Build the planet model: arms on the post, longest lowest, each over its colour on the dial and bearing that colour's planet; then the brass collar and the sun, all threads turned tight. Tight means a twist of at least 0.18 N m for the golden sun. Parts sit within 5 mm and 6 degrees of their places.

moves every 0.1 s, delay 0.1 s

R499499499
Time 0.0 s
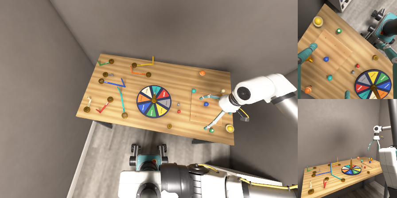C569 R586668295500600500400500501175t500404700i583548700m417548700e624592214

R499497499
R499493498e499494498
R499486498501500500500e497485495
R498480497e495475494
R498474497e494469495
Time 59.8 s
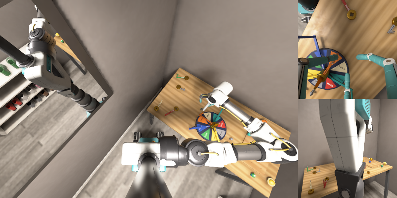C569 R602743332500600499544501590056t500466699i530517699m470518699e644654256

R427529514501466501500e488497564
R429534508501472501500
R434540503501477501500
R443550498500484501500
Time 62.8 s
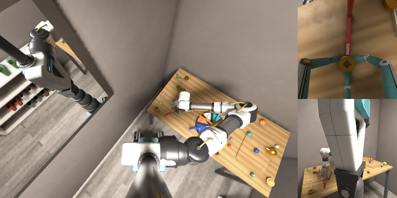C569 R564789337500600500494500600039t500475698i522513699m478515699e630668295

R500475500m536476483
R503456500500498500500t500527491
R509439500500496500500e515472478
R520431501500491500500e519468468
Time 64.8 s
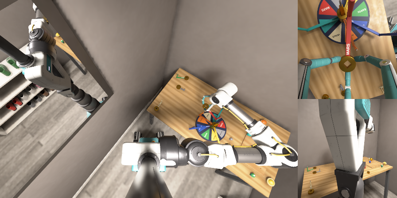C569 R614738327500600500401500489039t500475698i522513699m478514699e644656242

R527488475500459500500
R527489472500458500500
R528489469500458499500i463478483m536475482
R529490465500458499500e490509458
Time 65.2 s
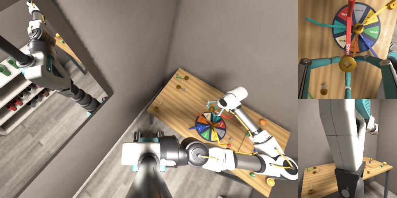C569 R624735318499600500420500440039t500475698i522513699m478514699e642660227

R530492460500459499500e487510456
R531497454500461500500e483511451
R530504450500465500500e479511448
R522514459500474499500e482508459
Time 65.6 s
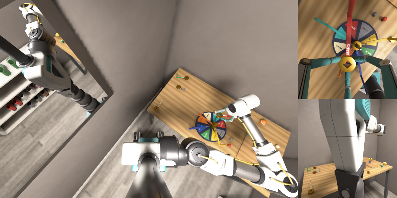C569 R635733304499600500454500411039t500474698i521513699m478514699e637663211

R513520472499484499500e488504473
R506517486
hold
hold
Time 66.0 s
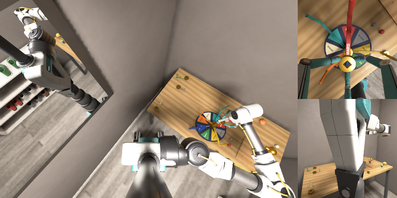C569 R639740297500600500466500406039t500474698i521513699m477514699e634664205

hold
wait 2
R498507500
R498518500501499500500
R498532499e500502501
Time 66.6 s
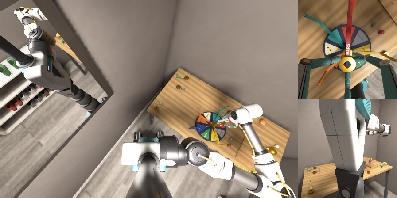C569 R639741297500600500466500406039t500474698i521513699m477514699e634664205

R499541500t500527492i464478483e502501505
R499546500e503502507
R499547500e504501509
R499539499e504500510
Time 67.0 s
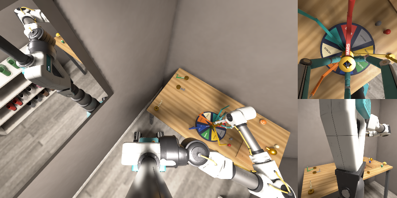C569 R639755297500600500467500406039t500474698i521513699m477513699e635664207

R498530499e503500507
R499521499e504496509
R499515500
R499510500
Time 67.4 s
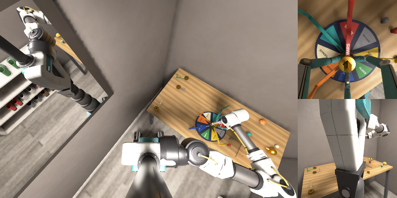C569 R639765297500600500467500406039t500474698i521513698m477514699e636664209

hold
hold
R499500501500500500500
hold
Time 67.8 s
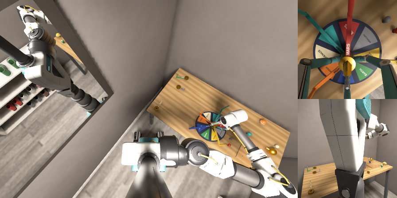C569 R639767297500600500467500406039t500474698i521513698m477514699e636663210

hold
Rt500514497i481489494m519487494
R499498501t500499500i500500501m500500501
R499497501i501500500m499500500
R499493501t500498500i501500500m499500500
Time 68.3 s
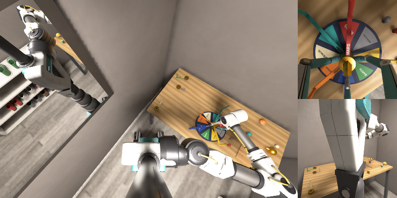C569 R639767297500600500467500406043t500473698i523514699m476515700e636663210

R500482502t500498500i501500499m499500499
R501471508500501500500t500497500i501501499m499500499
R506471528500505500500t500495501i506503500m495502500e509498523
R510479551500509500500e517498548
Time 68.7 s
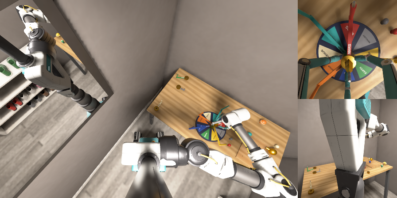C569 R640760300500600500466500406049t500469699i526516699m473516699e637662211

R510493570500515500500t500497501e522494571
R504504578500521500500t500498500e520490583
R492512578500525500500e515485587
R479515575500528499500
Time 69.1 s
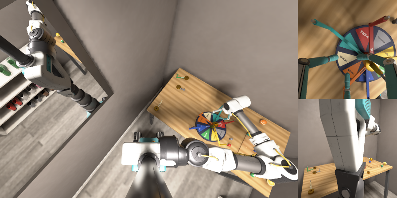C569 R641760323499600500447499415057t500465699i530518699m470517700e643659235

R465518569500529499500
R453521562500527499500
R444522553501524500500
R441524544501519500500
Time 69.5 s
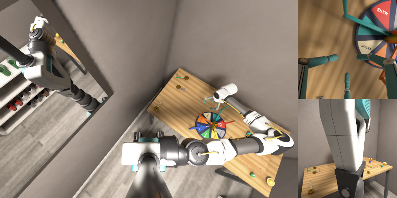C569 R628767345500600499424500435057t500465699i530518699m470517700e643655263

R449523531501513500500
R461521520501508500500
R476514510
hold
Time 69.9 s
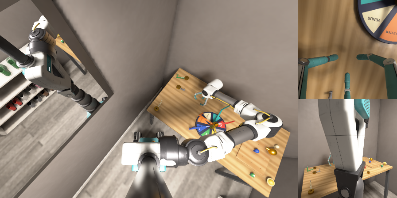C569 R615774354500600499416500445057t500465699i530518699m470517700e639655277

hold
hold
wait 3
R499498498
R499498497
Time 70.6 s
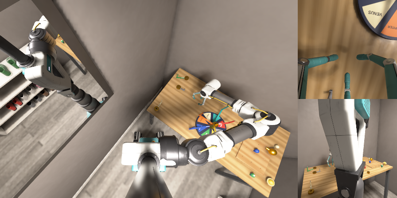C569 R614775354500600500416500445057t500465699i530518699m470517700e639655278

hold
hold
R499498499
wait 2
B504498500
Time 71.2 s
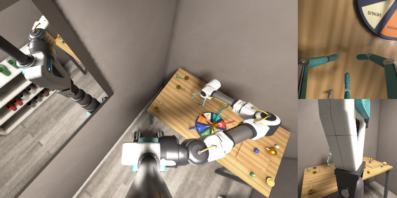C569 R614775354500600500416500445057t500465699i530518699m470517700e639655278

B513491500
B524484500
B527481500
B521486499
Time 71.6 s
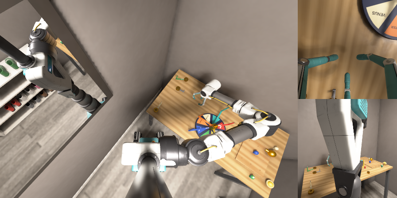C569 R616774355500600500416501445057t500465699i530518699m470517700e642655279

hold
hold
hold
hold
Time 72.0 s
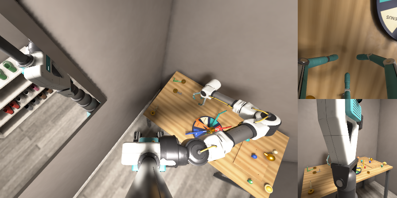C569 R612775354499600500416500445057t500465699i530518699m470517700e637655278

hold
hold
hold
hold
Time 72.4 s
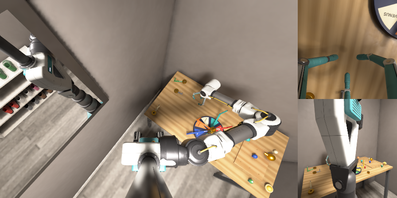C569 R614774354500600500416500445057t500465699i530518699m470517700e640655278

hold
hold
hold
R494490509500502500500
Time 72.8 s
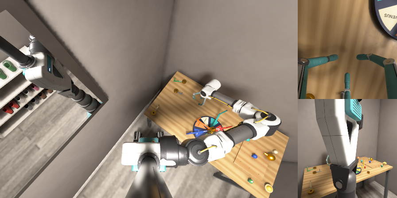C569 R614775354500600500416500445057t500465699i530518699m470517700e639655278

R489482521500505500500
R481479542500511500500
R474483558500517500500
R468489570500523500500e466497565
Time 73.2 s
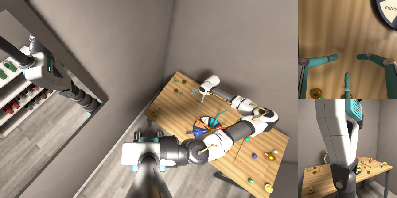C569 R610770363500600500412500452057t500465699i530518699m470517700e637654283

R466494574500528500500e458501570
R465496576500531499500e451504569
R465498576500531499500e444509567
R465502575501528499500e439517563
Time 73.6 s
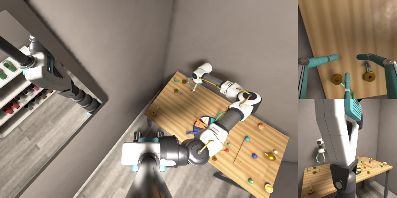C569 R600768387500600499402500482057t500465699i530518699m470517700e625654304

R467508570501523500500e434522558
R474516552501516500500
R484520532
R493517514
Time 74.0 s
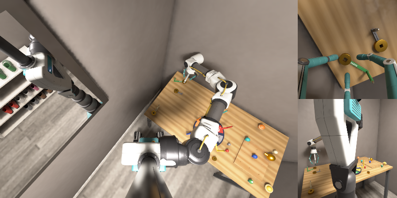C569 R591772408500600499400500506057t500465699i530518699m470517700e605659323

hold
hold
hold
hold
hold
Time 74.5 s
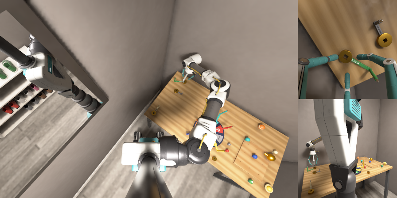C569 R590776411500600500400500508057t500465699i530518699m470517700e600664327

R502511498
R505524498
R505534498
R503532498t500502500i498499500m503499500
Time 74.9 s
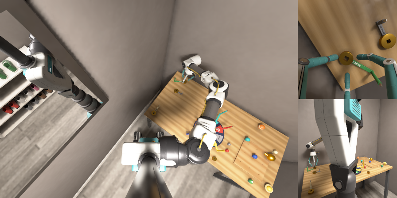C569 R591781411500600500400500508057t500465699i530518699m470517700e599666327

R501522498t500505500i496498500m505498500
Rm505497500
Rt500505500i496498500m504497500
Rt500505500i496498500m504497500
